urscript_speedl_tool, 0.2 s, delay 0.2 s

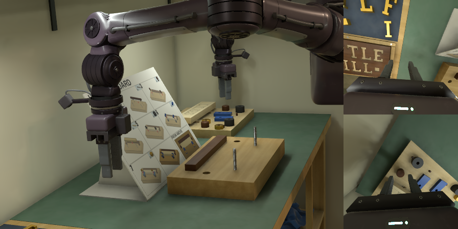R 174 424 2117, 0 100 0, 35 0 -94, 40. L -148 368 1140, 0 100 0, 30 0 95, 42. Base. Camera 514, -1 22 97, 100 6 0

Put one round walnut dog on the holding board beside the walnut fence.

speedl(in_tool([0.001, -0.001, 0.085, 0.00, 0.00, 0.00]), a=5) # right
rq_move(161) # right
speedl(in_tool([0.000, 0.000, 0.000, 0.00, 0.00, 0.00]), a=5) # left
rq_move(158) # left
set_base([0.000, 0.000, 0.00])
